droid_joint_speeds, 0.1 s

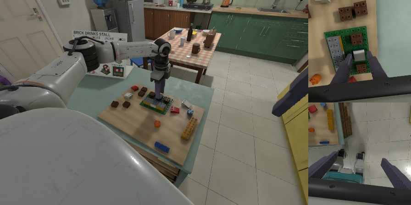R joints 138 25 -99 96 -46 97 -110, 363 -84 370, 0 0 -100, 0 -100 0, 128. L joints 84 50 -91 73 -92 84 -55, 545 373 54, 0 0 -100, 98 21 0, 43. Torso joints 371. Base. Head 41 45. Camera 131 53 512, 53 46 -71, 66 -75 0

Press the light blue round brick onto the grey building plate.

[-0.01, 0.00, 0.00, 0.00, 0.00, 0.00, -0.01, 0.00, 0.04, -0.13, 0.02, 0.04, -0.01, 0.06, 0.00, 0.66, 0.000, 0.000, 0.000, 0.00, 0.00, 0.00]
